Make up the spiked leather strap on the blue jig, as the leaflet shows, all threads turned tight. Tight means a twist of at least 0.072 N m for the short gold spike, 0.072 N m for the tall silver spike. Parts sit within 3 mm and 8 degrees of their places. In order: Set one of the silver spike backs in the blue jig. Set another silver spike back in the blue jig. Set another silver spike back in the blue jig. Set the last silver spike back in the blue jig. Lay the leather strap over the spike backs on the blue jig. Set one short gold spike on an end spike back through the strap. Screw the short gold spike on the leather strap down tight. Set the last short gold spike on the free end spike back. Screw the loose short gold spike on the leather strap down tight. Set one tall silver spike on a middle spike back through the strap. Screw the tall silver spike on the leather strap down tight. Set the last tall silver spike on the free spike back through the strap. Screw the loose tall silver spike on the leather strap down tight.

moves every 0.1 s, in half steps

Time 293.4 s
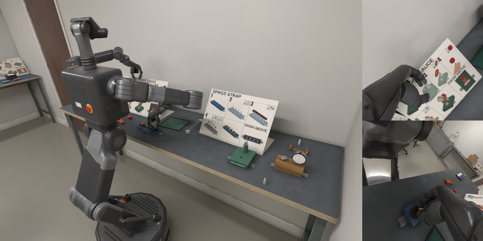C528 R447666550500600500402500517006t514535624i524555625m506558625r490543556l478541551e512597489 L411601632500600500422500438025t515473624i524433626m506434625r490460566l479461560e314564608

R498500498502608502500e508526410
R495500497502602502500e487564407
R496500499502600502500e466596405
R498502498502604502500e448606417
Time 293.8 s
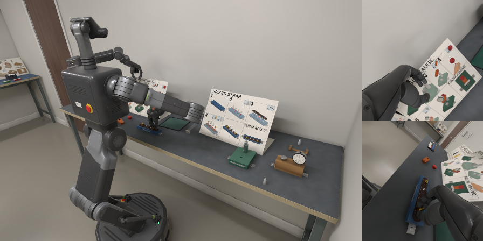C528 R446666550499600500435500576006t514535624i524555625m506557625r490543556l478541551e510607472 L412601632500600500422500438025t515473624i524433626m506434625r490460566l479461560e314564608

R500502498502610500500
R500500500502616500500
R500500502502618498500
R500500502502620498500
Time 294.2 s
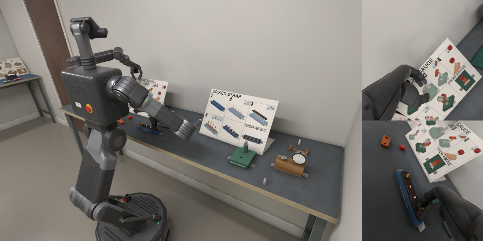C528 R446667550500600500505500600006t514535624i524555625m506558625r490543556l478541551e499625465 L411601632500600500422500438025t515473624i524433626m506434625r490460566l479461560e314564609

R500500502502622498500
R502500500502618500500
R502500500502602500500
R502500500500578498500
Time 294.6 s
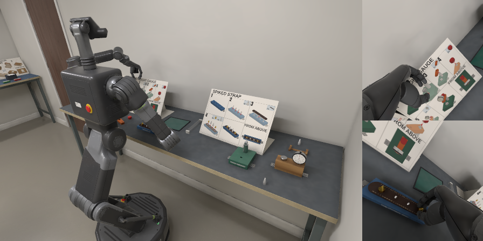C528 R446667550499600501570499572006t514535624i524555625m506558625r490543556l478541551e478643471 L411601632500600500422500438025t515473624i524433626m506434625r490460566l479461560e314564609

R502500500500544498500
R502500500500520498500
hold
hold
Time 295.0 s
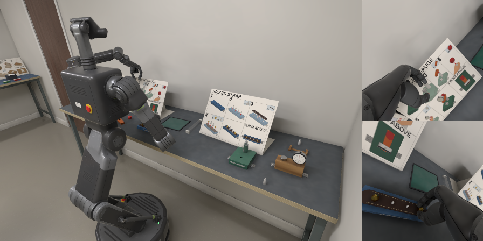C528 R446667550500600501579499561006t514535624i524555625m506557625r490543556l478541551e471646475 L411601632500600500422500438025t515473624i524433626m506434625r490460566l479461560e314564609

Rm500494497
Rt501505499i500498499m500497499
Rt500501500i500500501m500500501
R502500500500498500500t500499500i500501500m500501500
R502500500500496500500t500498500i500502500m500502500
R502498500500490500500i500502499m500503499e514492499
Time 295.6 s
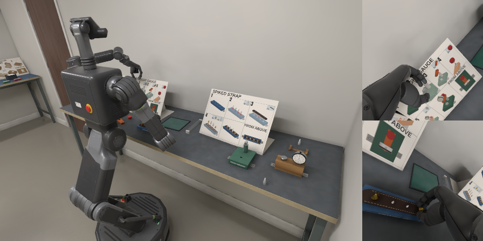C528 R446667550500600501578499563011t514533624i524557625m506559626r490543556l478541551e471646474 L411601632500600500422500438025t515473624i524433626m506434625r490460566l479461560e314564609

R502496498502482500500t500498500i500503500m500503500e525488492
R502496498502464500500t501495500i500507500m500506500r500498504l500500502
R500496498500442500500i500507500r500499504l500499503
R502496498500418500500t501498500r500498507l501498506
